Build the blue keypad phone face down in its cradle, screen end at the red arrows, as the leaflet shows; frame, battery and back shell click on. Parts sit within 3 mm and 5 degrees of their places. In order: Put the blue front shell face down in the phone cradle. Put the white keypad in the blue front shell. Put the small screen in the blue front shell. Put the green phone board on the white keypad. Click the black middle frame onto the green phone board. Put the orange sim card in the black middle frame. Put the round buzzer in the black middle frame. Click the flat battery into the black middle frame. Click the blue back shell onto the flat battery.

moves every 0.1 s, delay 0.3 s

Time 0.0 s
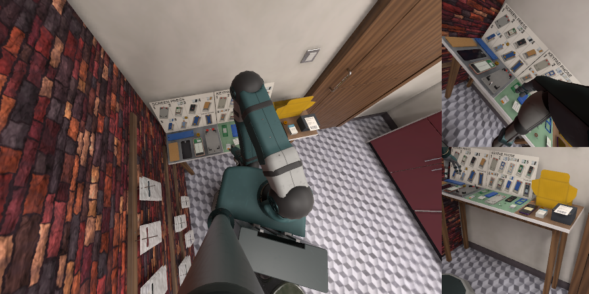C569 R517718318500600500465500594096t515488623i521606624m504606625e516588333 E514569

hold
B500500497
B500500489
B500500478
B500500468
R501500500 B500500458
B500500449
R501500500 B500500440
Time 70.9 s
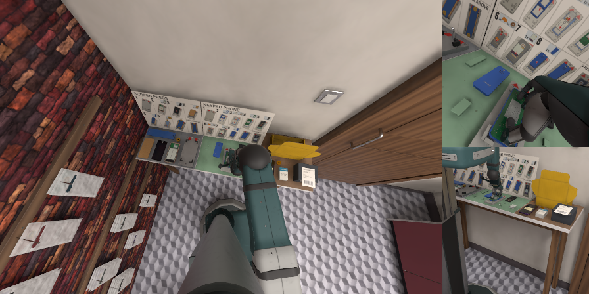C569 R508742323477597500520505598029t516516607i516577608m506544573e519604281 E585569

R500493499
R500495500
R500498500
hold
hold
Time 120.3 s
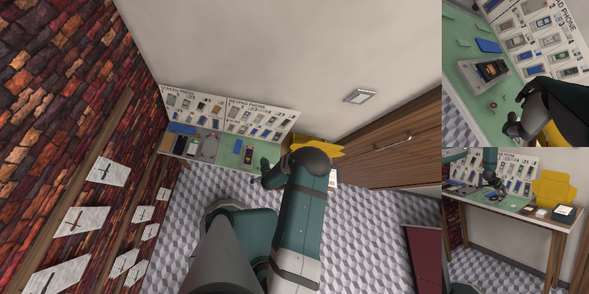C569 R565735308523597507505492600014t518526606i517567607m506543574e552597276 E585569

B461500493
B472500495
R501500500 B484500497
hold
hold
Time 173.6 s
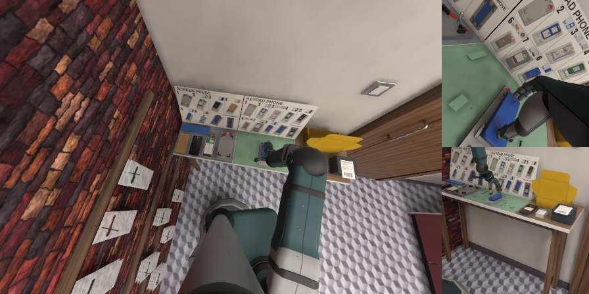C569 R571734334513599503516495599077t515501625i521593626m504593625e555599277 E585569

hold
hold
R500500499498500500500
R500501499496499501500
R500502500495499501500
R500503500
R500503499
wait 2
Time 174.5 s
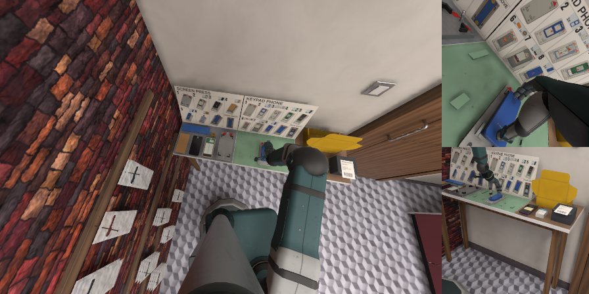C569 R571734333512599498515501599077t515501625i521593626m504593625e555599277 E585569

hold
R500502500
R500504500
R500506500
R500508499t501504500i500498500m500498500
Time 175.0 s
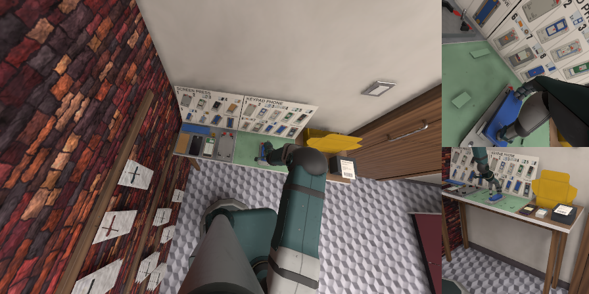C569 R571735333512599497515501599077t515501625i521593626m504593625e555600277 E585569

R500509499t501512501i500494501m500495500
Rt501520501i501489501m500493500
R501510499t502517501i501491501m500496500
Rt502510500i501494500m499500500
Rt501506500i501496500m500503500
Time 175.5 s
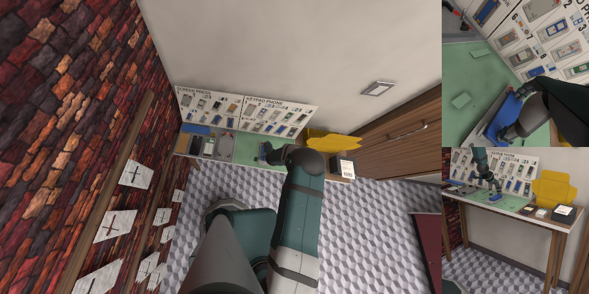C569 R571736334512599499515499599072t514503625i520592626m504589625e555601278 E585569

Rt501503500i501497500
Rt501502500i501498500m500503500
Rt501501500i501499500
Rt501500500i501500500m500502500
hold
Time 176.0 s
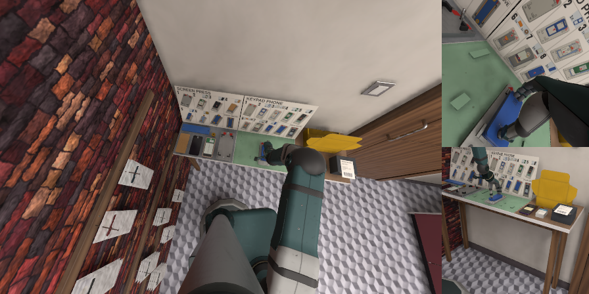C569 R571736335512599499515499599073t514503625i520591625m504591625e555601278 E585569

R500498500499500500500t501499500i501502500m500502500
R500493498t501493500i501508500m500507500
R501484491502502500500t501486499i501512500m500513500
R500474479506505501500t501485498i500512499m500513500
R499467470509508502500i500508498m500509499
R499467463512510503500i500503499
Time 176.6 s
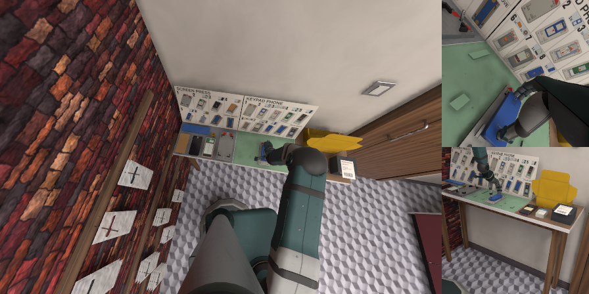C569 R571732332512599499516499599088t515496625i521599625m504599626e555596276 E585569

R499467458514510502500
R498467456514509502500
R499474466511507501500
R500488483
R500498496501501500500
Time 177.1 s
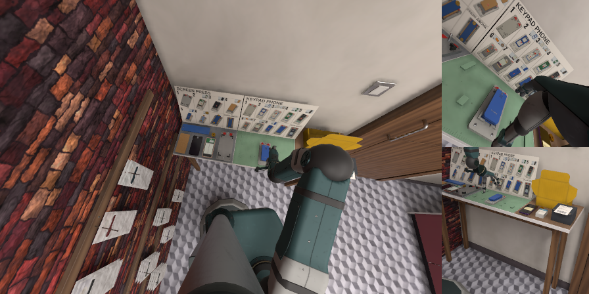C569 R570714314510598520532478592096t515486623i521606624m504608625e557581271 E585569

hold
hold
hold
hold
hold
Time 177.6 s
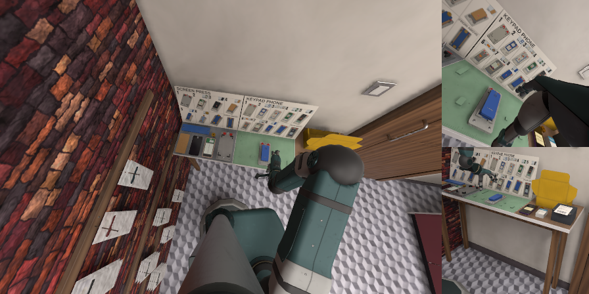C569 R570711310510597524535474590096t515486623i521606624m504608625e558580270 E585569

hold
hold
hold
hold
hold
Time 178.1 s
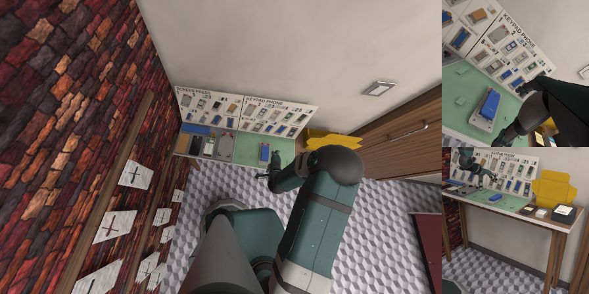C569 R570711310510597524535474590096t515486623i521606624m504608625e558580270 E585569

hold
hold
hold
hold
hold
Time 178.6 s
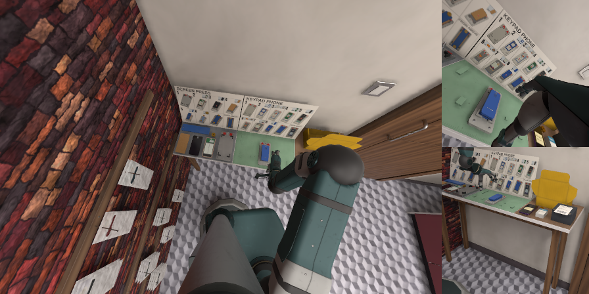C569 R570711310510597524535474590096t515486623i521606624m504608625e558580270 E585569

done
